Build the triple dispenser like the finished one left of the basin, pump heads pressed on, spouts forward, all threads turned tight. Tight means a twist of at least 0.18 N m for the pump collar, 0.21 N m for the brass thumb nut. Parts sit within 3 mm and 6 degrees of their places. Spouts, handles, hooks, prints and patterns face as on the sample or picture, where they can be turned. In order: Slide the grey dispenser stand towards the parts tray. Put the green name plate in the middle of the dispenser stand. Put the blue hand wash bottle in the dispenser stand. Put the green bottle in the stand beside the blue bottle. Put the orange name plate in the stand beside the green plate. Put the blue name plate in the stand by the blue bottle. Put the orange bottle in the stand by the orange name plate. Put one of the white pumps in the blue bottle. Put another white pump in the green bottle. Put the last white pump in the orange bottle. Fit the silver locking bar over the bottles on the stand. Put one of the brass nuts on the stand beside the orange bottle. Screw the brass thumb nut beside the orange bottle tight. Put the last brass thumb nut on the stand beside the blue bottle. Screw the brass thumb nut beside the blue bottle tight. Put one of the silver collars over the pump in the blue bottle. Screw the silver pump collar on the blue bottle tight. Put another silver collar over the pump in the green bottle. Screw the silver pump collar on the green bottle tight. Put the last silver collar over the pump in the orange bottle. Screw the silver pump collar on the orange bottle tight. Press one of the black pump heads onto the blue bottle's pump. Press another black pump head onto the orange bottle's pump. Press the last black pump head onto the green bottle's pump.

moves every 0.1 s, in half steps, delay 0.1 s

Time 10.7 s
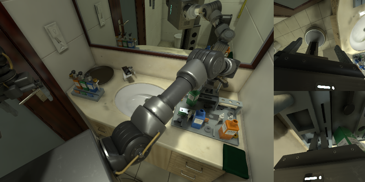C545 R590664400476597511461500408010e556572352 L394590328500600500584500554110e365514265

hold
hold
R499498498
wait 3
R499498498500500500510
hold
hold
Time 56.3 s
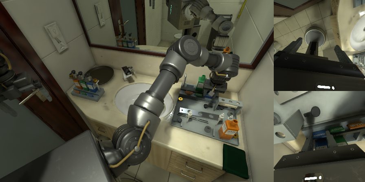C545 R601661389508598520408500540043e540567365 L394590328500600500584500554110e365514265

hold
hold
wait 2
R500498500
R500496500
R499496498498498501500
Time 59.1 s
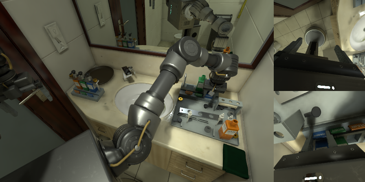C545 R602662389508598517408501539043e540568366 L394590328500600500584500554110e365514265

R500510500
hold
R500500500
hold
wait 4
R500500500500500500510
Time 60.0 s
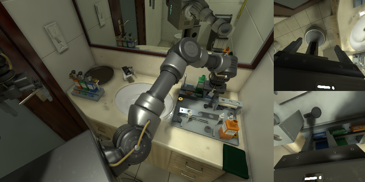C545 R602664389508598517408501539043e540569366 L394590328500600500584500554110e365514265

R500500500500500500508
hold
hold
R499498498
R498484497
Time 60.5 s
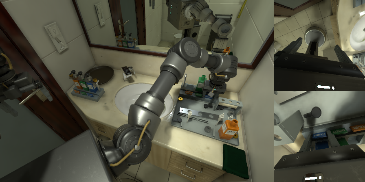C545 R602664389508598517408501539051e540569366 L394590328500600500584500554110e365514265

R496464493501502502500
R494432485499506503500
R491402471497510504500
R490388449496514505500
R490392421496518505500
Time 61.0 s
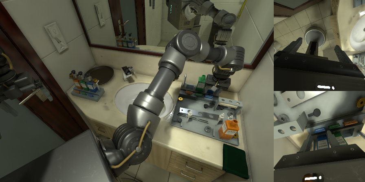C545 R600648385507598516410500543051e537561364 L394590328500600500584500554110e365514265

R494414394495524507500
R498440373491532509500
R500462360490534510500
R500472356490532508500
R500476356490530508500
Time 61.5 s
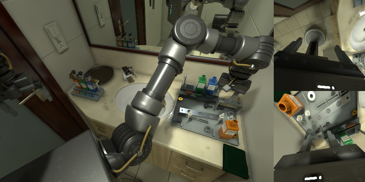C545 R600631356504600509423497564051e536548356 L394590328500600500584500554110e365514265

R501478365492528507500
R500490388490528508500
R500508422490530506500
R500520459491524505500
R501518486494514501500
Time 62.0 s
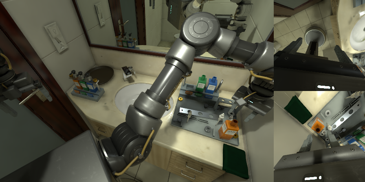C545 R600628328500600502442498581051e542545349 L394590327500600500584500554110e365514265

R499512498
R499506498
hold
hold
hold
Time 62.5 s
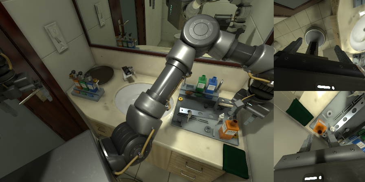C545 R600631328500600500445500583051e543546349 L394590328500600500584500554110e365514265

hold
R500518500500496500487
R501536502500492500500
R501550502500492500500
R501552502
R500544500
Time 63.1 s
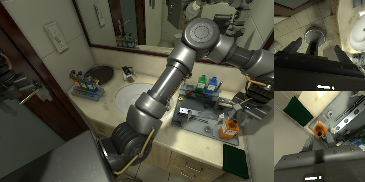C545 R600637328500600500442500581038e544550351 L394590328500600500584500554110e365514265

R499528498
R499512498
hold
hold
R500500500500500500479
hold
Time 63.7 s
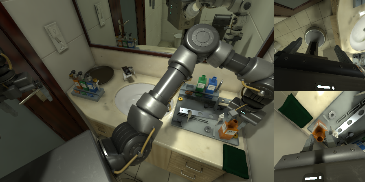C545 R600643328500600500441500581038e546554352 L394590328500600500584500554110e365514265

hold
R498498501
hold
hold
R500496500500498500495
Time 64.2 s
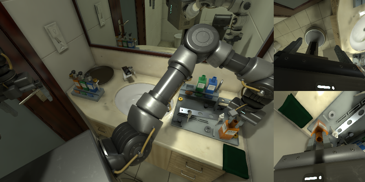C545 R600643328500600500441500581021e546554352 L394590328500600500584500554110e365514265

R500484500
R500468500
R499442498
R499418498
R499390498
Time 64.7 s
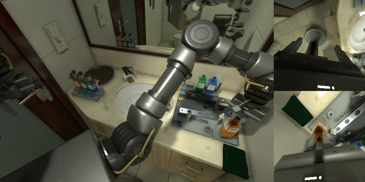C545 R600635328500600500441500580021e544551351 L394590328500600500584500554110e365514265

R498372501
R487366509e454408441
R472374524500502500500e439410444
R444412552500504500500
R419460577500506500500
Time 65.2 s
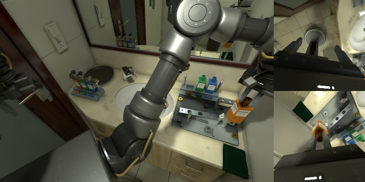C545 R596605331500600500441500581021e534531340 L394590328500600500584500554110e365514265

R405504596500506500500
R408528601501506502500e409502559
R416540604501506502500e420502546
R428542609501508502500e434508539
R450542617502508499500
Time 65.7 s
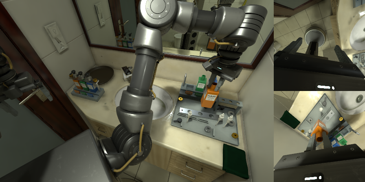C545 R574608356500600500446500584021e512529352 L394590328500600500584500554110e365514265

R469544627502506499500
R496544633501506502500
R517542630501506502500
R535540629503506501500
R541538624502506499500
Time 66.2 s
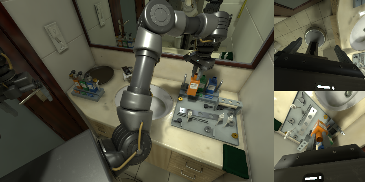C545 R570619388499600499451500587021e511536360 L394590328500600500584500554110e364514265

R539536616502506499500
R536534601503506498500
R526534568
R517532534
R508524510
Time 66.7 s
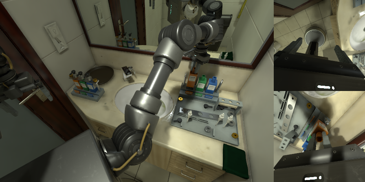C545 R578629412500600500455500589021e531551362 L394590328500600500584500554110e364514265

R503514501
R500506500500500500500
R500504500
hold
hold
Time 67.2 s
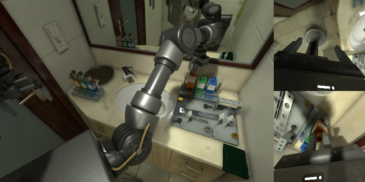C545 R579632413500600500455500589021e532554364 L394590328500600500584500554110e365514265

R499498498
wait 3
R499502498
R501506497
R501508497
R501508497
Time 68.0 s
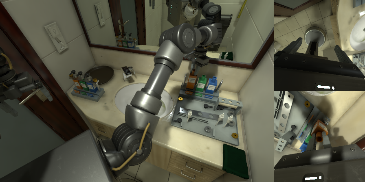C545 R579633413500600500455500589021e532554364 L394590328500600500584500554110e365514265

R499510498
R499510498
R500510500
R500510500
R500510500
